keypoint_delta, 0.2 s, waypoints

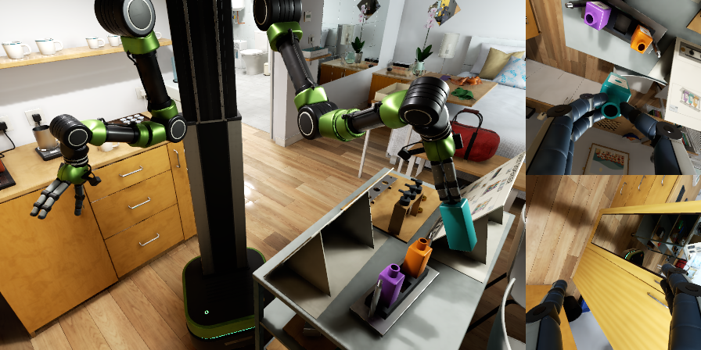R -575 546 684, -31 77 -56, -8 -61 -79, 126, tips 0 -75 146, 12 74 147, -12 74 147. L 424 405 567, 33 88 -35, 53 14 84, 13, tips 0 15 144, 12 -16 146, -12 -15 146. Base. Camera 744, 0 53 85, 100 0 0

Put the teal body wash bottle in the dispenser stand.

R501500500i500500500m500500500 L495549462443519525457525547t500483493i500516493m500515494 B500500500
